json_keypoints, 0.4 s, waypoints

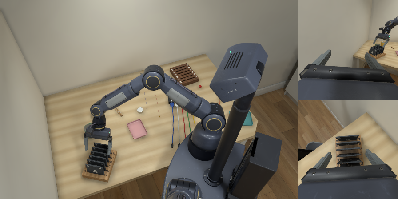R 540 94 132, -11 50 -86, 97 22 0, 110. L 211 502 279, 98 -19 -7, -20 -97 -16, 110. Base. Camera 4 587 1320, 28 -58 -76, -91 -42 -1
{"right": {"points": [554.1, 34.9, 235.5, 477.0, 79.9, 132.3, 603.7, 109.0, 132.3]}, "left": {"points": [93.4, 525.2, 287.8, 197.7, 439.2, 269.2, 224.0, 564.9, 289.4]}, "base": [0.0, 0.0, 0.000]}

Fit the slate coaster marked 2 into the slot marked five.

{"right": {"points": [552.4, 38.9, 184.8, 475.6, 84.6, 81.6, 602.3, 113.7, 82.1]}, "left": {"points": [93.6, 525.2, 287.7, 197.9, 439.2, 269.1, 224.1, 564.9, 289.5]}}
